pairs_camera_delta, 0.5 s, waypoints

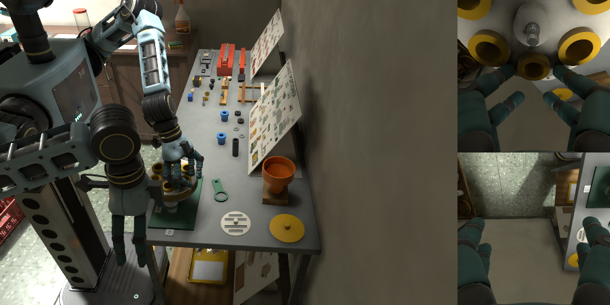R -164 142 585, 0 77 64, 6 -64 77, 112, tips 19 -66 131, 19 66 131, -19 66 131, -19 -66 131. L -112 74 872, 28 85 45, 55 -52 65, 44, tips 18 30 131, 19 -30 131, -19 -20 128, -19 20 129. Base. Camera 1631, 0 -77 -64

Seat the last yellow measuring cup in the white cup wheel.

R: position x=+0 y=+0 z=+0 rotation rx=+0.0 ry=+0.0 rz=-0.2 thumb thumb_x=+0 thumb_y=+0 thumb_z=+0 index index_x=+0 index_y=+0 index_z=+0 middle middle_x=+0 middle_y=+0 middle_z=+0 ring ring_x=+0 ring_y=+0 ring_z=+0 | L: position x=+0 y=-9 z=-7 rotation rx=-0.1 ry=-0.1 rz=-0.2 grip=-1 thumb thumb_x=+1 thumb_y=+0 thumb_z=+0 index index_x=+0 index_y=+2 index_z=+0 middle middle_x=+0 middle_y=-7 middle_z=+3 ring ring_x=+0 ring_y=+6 ring_z=+1 | base forward=+0 left=+0 turn_left=+0.0
